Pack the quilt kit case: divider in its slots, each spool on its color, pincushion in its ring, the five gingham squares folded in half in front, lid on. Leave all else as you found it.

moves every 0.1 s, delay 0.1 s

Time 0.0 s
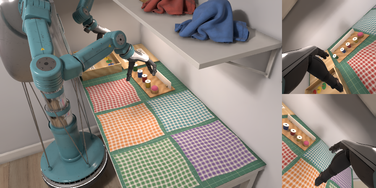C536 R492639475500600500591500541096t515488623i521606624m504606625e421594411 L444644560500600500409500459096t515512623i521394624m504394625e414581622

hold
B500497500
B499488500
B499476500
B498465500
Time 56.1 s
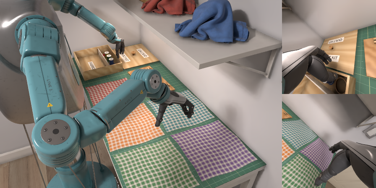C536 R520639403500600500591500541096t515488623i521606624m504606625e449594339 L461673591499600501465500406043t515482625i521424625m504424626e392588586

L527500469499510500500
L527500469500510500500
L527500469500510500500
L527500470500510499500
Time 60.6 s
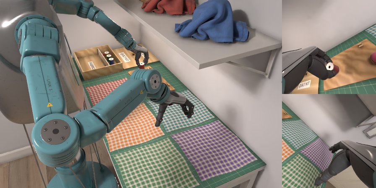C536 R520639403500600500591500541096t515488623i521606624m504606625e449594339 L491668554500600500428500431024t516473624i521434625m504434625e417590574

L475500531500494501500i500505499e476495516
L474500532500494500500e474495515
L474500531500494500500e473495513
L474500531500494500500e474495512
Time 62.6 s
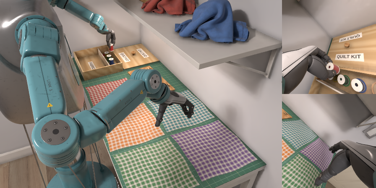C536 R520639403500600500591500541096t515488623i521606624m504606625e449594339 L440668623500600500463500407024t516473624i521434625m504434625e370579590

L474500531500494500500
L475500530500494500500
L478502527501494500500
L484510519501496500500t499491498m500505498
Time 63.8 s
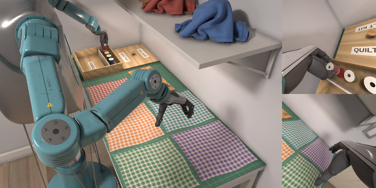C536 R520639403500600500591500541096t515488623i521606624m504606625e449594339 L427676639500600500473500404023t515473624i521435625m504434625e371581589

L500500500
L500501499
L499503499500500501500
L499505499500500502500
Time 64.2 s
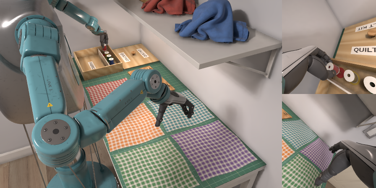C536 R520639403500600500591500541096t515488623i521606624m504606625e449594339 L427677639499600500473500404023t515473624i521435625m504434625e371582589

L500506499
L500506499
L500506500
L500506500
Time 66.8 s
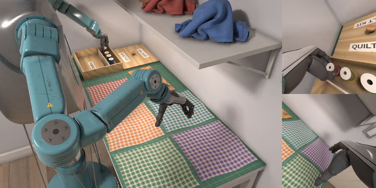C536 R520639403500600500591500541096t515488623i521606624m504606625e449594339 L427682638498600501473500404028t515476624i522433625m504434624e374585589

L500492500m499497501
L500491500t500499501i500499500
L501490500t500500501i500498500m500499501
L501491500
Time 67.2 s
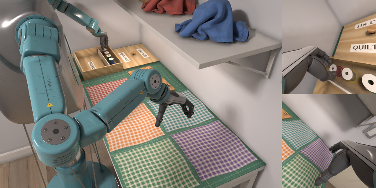C536 R520639403500600500591500541096t515488623i521606624m504606625e449594339 L427679639498600501473500404029t515476624i522432625m503430625e372583589

L500494499
hold
hold
hold
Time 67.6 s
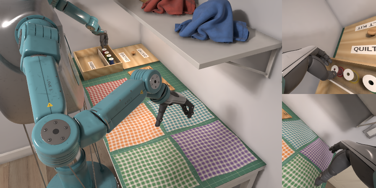C536 R520639403500600500591500541096t515488623i521606624m504606625e449594339 L427676638498600501473500404031t515476624i522431625m504430626e371582589

L501492500t500505500i500495500m500496500
L503485498t500510500i500489500m500490500
L508486489500502500500t500511500i500489500m500490500
L514493480499503500500
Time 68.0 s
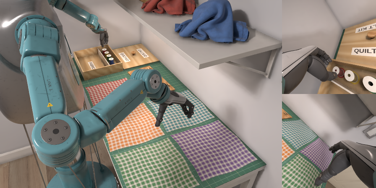C536 R520639403500600500591500541096t515488623i521606624m504606625e449594339 L428672637498600501472500404047t515484625i522422625m504422626e369580589

L520497474499504500500
L524500470500505500500
L525501468500505500500
L524501468500505500500
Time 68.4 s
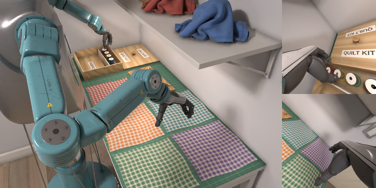C536 R520639403500600500591500541096t515488623i521606624m504606625e449594339 L437672624498600500466500406053t515488625i522419625m504419626e371581589

L524500468500505500500e513502501
L524501468499505500500e516501501
L524500468499505500500
L524501468500505500500
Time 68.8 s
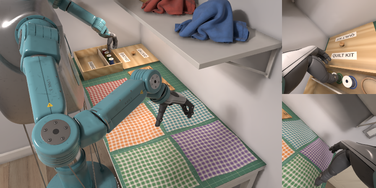C536 R520639403500600500591500541096t515488623i521606624m504606625e449594339 L447672610498600500459499409053t515488625i522419625m504419626e377582589

L524501468500505500500
L524501468500505500500
L524500468500505499500
L524500468499505499500
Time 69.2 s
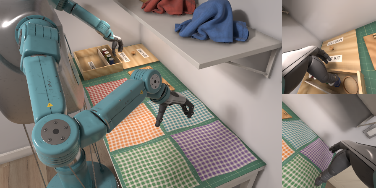C536 R520639403500600500591500541096t515488623i521606624m504606625e449594339 L456672596499600501453500412053t515488625i522419625m504419626e384585588

L524501468499505500500
L524501468500505500500e525505495
L525500468500505500500
L525500469500505500500
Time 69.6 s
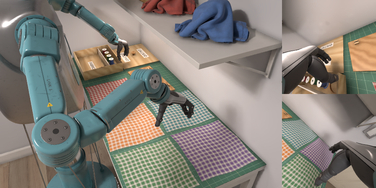C536 R520639403500600500591500541096t515488623i521606624m504606625e449594339 L466672582499600500446500416053t515488625i522419625m504419626e394588586

L524500469500505500500
L524500468500505500500
L524501468500505500500e526506489
L524501468500505500500e526505488
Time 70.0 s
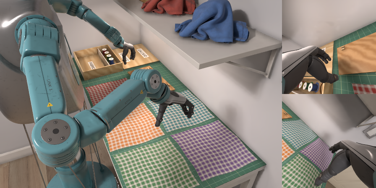C536 R520639403500600500591500541096t515488623i521606624m504606625e449594339 L476672569499600500440500420053t515488625i522419625m504419626e404591581

L524500468500505499500e525505487
L524500468499505499500e525506486
L524500469499505500500
L524500469500505500500
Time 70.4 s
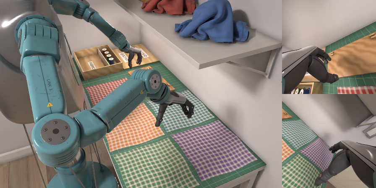C536 R520639403500600500591500541096t515488623i521606624m504606625e449594339 L485672555499600500435499424053t515488625i522419625m504419626e414594575

L524500468500505500500
L524501467500505500500
L524501468500505499500e525503478
L524501468500505499500
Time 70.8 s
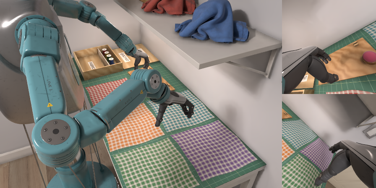C536 R520639403500600500591500541096t515488623i521606624m504606625e449594339 L495673541499600500429499429053t515488625i522419625m504419626e424596566

L525500469500505500500
L524500468500505500500
L523500469500506499500
L521502472500507499500
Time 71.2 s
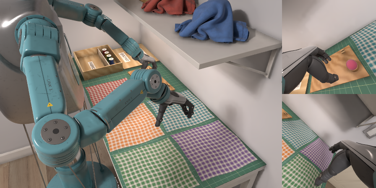C536 R520639403500600500591500541096t515488623i521606624m504606625e449594339 L504673527500600500424500435053t515488625i522419625m504419626e432598555

L519510476e515504475
L515518480
L509524487
L503525495
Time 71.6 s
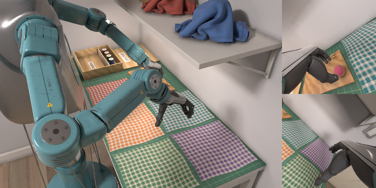C536 R520639403500600500591500541096t515488623i521606624m504606625e449594339 L511679519500600500422500438053t515488625i522419625m504419626e437601544

L500521500
L500514501
L500508500
hold
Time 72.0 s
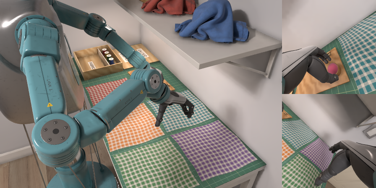C536 R520639403500600500591500541096t515488623i521606624m504606625e449594339 L511686519500600500422500438053t515488625i522419625m504419626e436605540

hold
hold
Lt500494500i499505500m500506500
hold
Lt500494500i500505500m500506500
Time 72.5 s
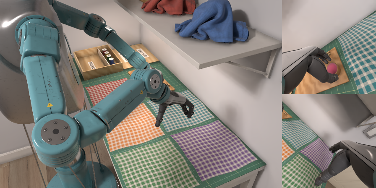C536 R520639403500600500591500541096t515488623i521606624m504606625e449594339 L511686518500600500422500438046t515484625i521422625m504424626e436605540

Lt500495500i500505500m500506500
Lt500496500i500505500m500506500
Lt500496500i500505500m500506500
Lt500495500i500505500m500506500
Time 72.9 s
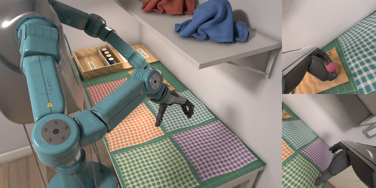C536 R520639403500600500591500541096t515488623i521606624m504606625e449594339 L511686518500600500422500438036t515480625i521428625m504430626e436605540

Lt500500499i500505500m500501499
Li500502500
Lt500494499m500503499
Lt501488499i500503499m500505499
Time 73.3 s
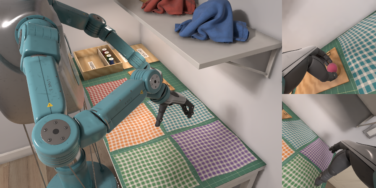C536 R520639403500600500591500541096t515488623i521606624m504606625e449594339 L511686519500600500422500438035t515480624i521431626m504431625e436605540

Lt501489499
Lt500491499i500504499
hold
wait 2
L500496500t500491498i500505499
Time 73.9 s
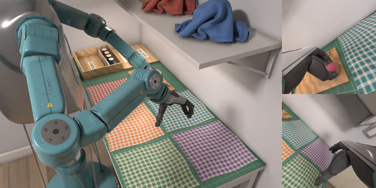C536 R520639403500600500591500541096t515488623i521606624m504606625e449594339 L511686518500600500422500438033t516479625i521431625m504431626e436605540

L500492500
L500489501t500490498
L500489501m501505499
L500493500
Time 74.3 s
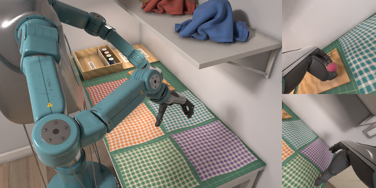C536 R520639403500600500591500541096t515488623i521606624m504606625e449594339 L511682519500600500422500438033t516478624i521431625m504431626e436603542

hold
hold
hold
L497495503
L493490507
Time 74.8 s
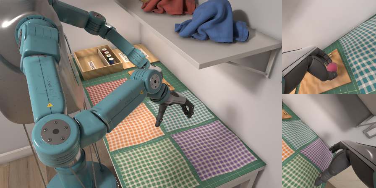C536 R520639403500600500591500541096t515488623i521606624m504606625e449594339 L510682519500600500422500438033t516478624i522431625m504431626e436603544

L490484512e494488522
L487481515e492485526
L484480517
L482480519t500489498i499506498
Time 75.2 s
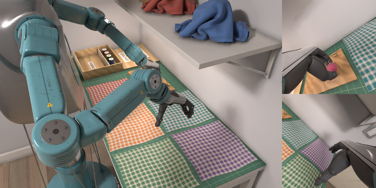C536 R520639403500600500591500541096t515488623i521606624m504606625e449594339 L506675524501600500422500438033t516478624i522431625m504431626e433598554

L481484521m500506498
L480489522500498501500
L481495521500494501500i500506499
L482498520500490500500e488497513
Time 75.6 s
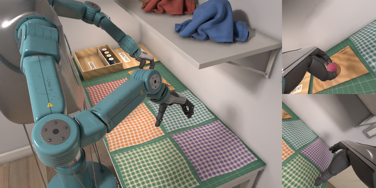C536 R520639403500600500591500541096t515488623i521606624m504606625e449594339 L498669533500600500423500436032t516479624i521431625m504431626e426595564

L480500521500488500500e487497513
L478500523500489501500e484497514
L476500525500490501500e482498515
L476500525500491500500e481498515
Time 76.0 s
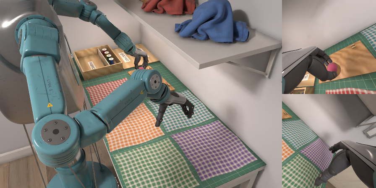C536 R520639403500600500591500541096t515488623i521606624m504606625e449594339 L490668543500600500434500425032t516479624i521431625m504431626e420594570

L476500525500491500500e480498515
L476500525500490501500e480497513
L476500525500490501500e480497512
L477500525500490500500e480497512
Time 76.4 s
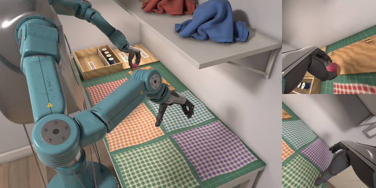C536 R520639403500600500591500541096t515488623i521606624m504606625e449594339 L480668554500600500445500416032t516479624i521431625m504431626e412593576

L477500525500491500500e480497511
L476500525500491501500e480496510
L476500525500490501500e480497509
L476501525500490500500e480496509
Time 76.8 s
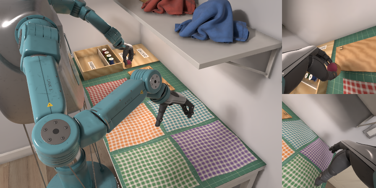C536 R520639403500600500591500541096t515488623i521606624m504606625e449594339 L471668565500600499457499410032t516479624i521431625m504431626e403591581

L477500524500491500500
L477499525500491500500
L476500525500490501500
L476500525500490500500
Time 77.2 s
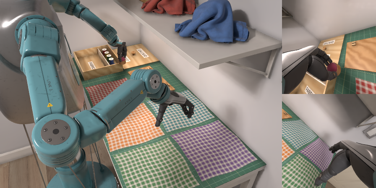C536 R520639403500600500591500541096t515488623i521606624m504606625e449594339 L461668576500600499470499405032t516479624i521431625m504431626e394589585

L476500525501491500500
L477501524501491500500
L481506520500492501500
L486512515500494501500e494499501
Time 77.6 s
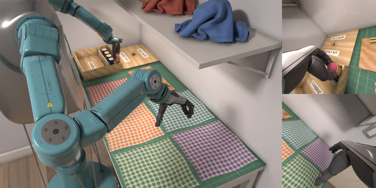C536 R520639403500600500591500541096t515488623i521606624m504606625e449594339 L452669586500600500483500401032t516479624i521431625m504431626e387588587

L492519508500497500500e501503499
L497523503
L500521500
L500515500
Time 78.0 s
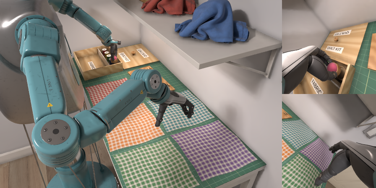C536 R520639403500600500591500541096t515488623i521606624m504606625e449594339 L449677589499600499487499401032t516479624i521431625m504431626e388591586

L500508500
hold
hold
hold
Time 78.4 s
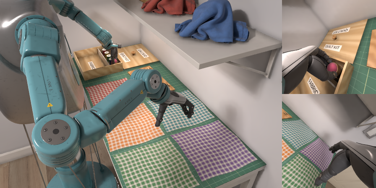C536 R520639403500600500591500541096t515488623i521606624m504606625e449594339 L449680589499600500487500401032t516479624i521431625m504431626e388592586

L500501500
L499502499500500499500
L499504499
L499504499
L500505500
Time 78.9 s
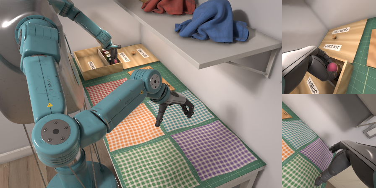C536 R520639403500600500591500541096t515488623i521606624m504606625e449594339 L448681589500600500487500401032t516479624i521431625m504431626e388592585

L500505500
L500505500
L500504500
L500504500
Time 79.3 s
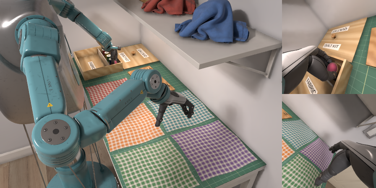C536 R520639403500600500591500541096t515488623i521606624m504606625e449594339 L448683589500600500487500401032t516479624i521431625m504431626e389593585

L500505500
L500504500
hold
hold
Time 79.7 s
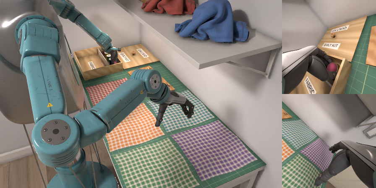C536 R520639403500600500591500541096t515488623i521606624m504606625e449594339 L448685589500600500487500401032t516479624i521431625m504431626e389594584

Lt499491498i500504499m500504499
Lt500497500i500501500m500501500
Lt500501500i500499500m500499500
Lt500501500i500499500m500499500
Lt500501500i500499500m500499500
